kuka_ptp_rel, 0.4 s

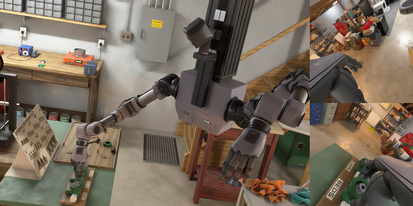R joints -13 47 98 71 -53 -42, 398 -442 92, 0 1 -100, 77 63 0, 50, tips 15 14 124, 23 80 126, 5 80 125, -12 43 56, -28 40 51. L joints -23 143 74 -26 44 166, 592 425 634, 0 0 -100, -100 0 0, 96, tips 15 12 123, 26 -105 124, 5 -106 125, -16 -106 122, -40 -102 103. Torso joints 792. Base. Camera 1479 728 1148, -76 -54 -36, -62 77 16

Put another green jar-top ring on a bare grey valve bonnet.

R: PTP_REL {A1 0.27, A2 -0.55, A3 -0.52, A4 -0.20, A5 -0.15, A6 -0.50}
R: GRIP(35.8)
